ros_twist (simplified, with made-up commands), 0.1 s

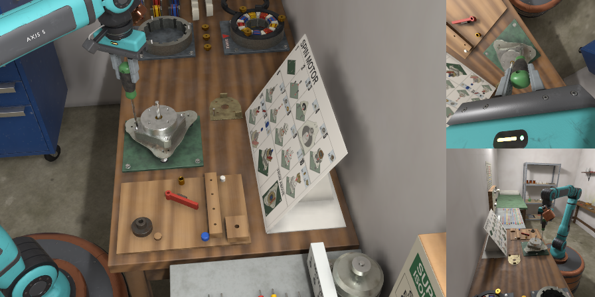R 456 125 1048, 1 -1 -100, -66 75 -1, 31. Camera 233 -841 1801, 30 62 -73, 89 -46 -1

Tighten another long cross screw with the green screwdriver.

twist: {linear: {x: -0.005, y: -0.002, z: -0.002}, angular: {x: 0.00, y: 0.00, z: 2.02}}
gripper: {position: 0.022}
